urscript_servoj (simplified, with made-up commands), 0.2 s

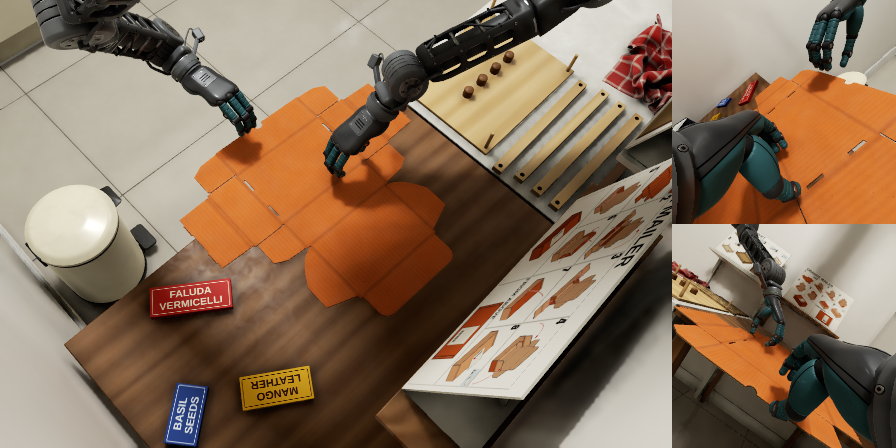R joints -39 31 -78 60 60 86 -34, -115 -174 41, 50 18 -85, 80 27 53, 41, tips 15 19 124, 21 75 126, 4 75 126, -12 75 121. L joints 22 30 -110 103 -5 -35 27, 68 -26 39, 0 2 -100, -6 100 2, 54, tips 15 -12 124, 21 -81 125, 4 -83 125, -12 -81 122. Torso joints 598. Base. Camera 580 -443 1079, -34 27 -90, 53 84 5
right: servoj([-0.6769, 0.5420, -1.3557, 1.0485, 1.0484, 1.4929, -0.6014])
right: rq_move(146)
right: set_thumb([0.015, 0.019, 0.124])
right: set_index([0.021, 0.075, 0.126])
right: set_middle([0.004, 0.075, 0.126])
right: set_ring([-0.012, 0.075, 0.121])
left: servoj([0.3847, 0.5204, -1.9183, 1.7980, -0.0848, -0.6126, 0.4790])
left: rq_move(110)
left: set_thumb([0.015, -0.012, 0.124])
left: set_index([0.021, -0.081, 0.125])
left: set_middle([0.004, -0.083, 0.125])
left: set_ring([-0.012, -0.081, 0.122])
set_torso([0.598])
set_base([0.000, 0.000, 0.0000])

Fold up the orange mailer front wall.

right: servoj([-0.6209, 0.4485, -1.3835, 0.8203, 0.9734, 1.5657, -0.5057])
right: rq_move(150)
right: set_thumb([0.015, 0.022, 0.124])
right: set_index([0.021, 0.072, 0.126])
right: set_middle([0.004, 0.072, 0.126])
right: set_ring([-0.012, 0.070, 0.121])
left: servoj([0.6311, 0.4435, -2.0458, 1.7572, 0.2383, -0.5385, 0.3051])
left: rq_move(135)
left: set_thumb([0.016, -0.021, 0.123])
left: set_index([0.021, -0.076, 0.125])
left: set_middle([0.004, -0.077, 0.125])
left: set_ring([-0.012, -0.080, 0.122])
